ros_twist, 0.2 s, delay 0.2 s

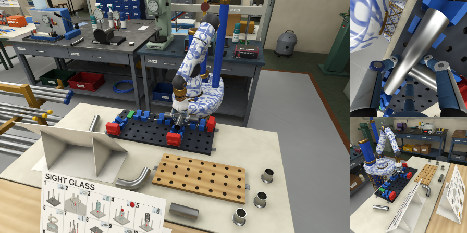R 334 -1 67, -17 0 -98, 98 0 -17, 43, tips 0 -29 152, 24 18 150, -24 18 149. Base. Camera 1297 224 818, -77 -21 -60, -25 97 -1

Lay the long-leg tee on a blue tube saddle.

twist: {linear: {x: 0.002, y: -0.003, z: -0.017}, angular: {x: 0.00, y: 0.07, z: 0.00}}
gripper: {position: 0.029}
thumb: {thumb_x: 0.000, thumb_y: 0.000, thumb_z: 0.000}
index: {index_x: 0.000, index_y: 0.000, index_z: 0.000}
middle: {middle_x: 0.000, middle_y: 0.000, middle_z: 0.000}
cmd_vel: {linear: {x: 0.000, y: 0.000}, angular: {z: 0.00}}
